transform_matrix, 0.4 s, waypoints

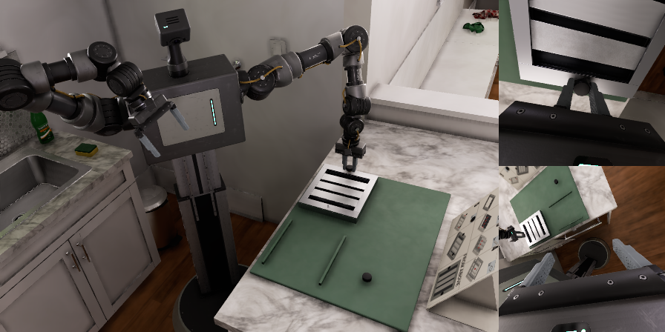R 311 -84 510, 22 38 -90, 53 -82 -22, 110. L 112 596 63, 0 0 -100, -74 -68 0, 28. Base. Camera 1426 -111 1184, -79 18 -59, 28 95 -10
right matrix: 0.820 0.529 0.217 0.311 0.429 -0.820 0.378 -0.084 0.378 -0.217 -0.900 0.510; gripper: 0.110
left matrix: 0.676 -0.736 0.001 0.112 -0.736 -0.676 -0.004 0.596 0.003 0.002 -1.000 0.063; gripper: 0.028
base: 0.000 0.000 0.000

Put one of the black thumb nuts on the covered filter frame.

right matrix: 0.820 0.529 0.217 0.312 0.429 -0.820 0.378 -0.083 0.378 -0.217 -0.900 0.510
left matrix: 0.239 -0.971 -0.002 0.110 -0.971 -0.239 -0.003 0.597 0.002 0.003 -1.000 0.062; gripper: 0.000
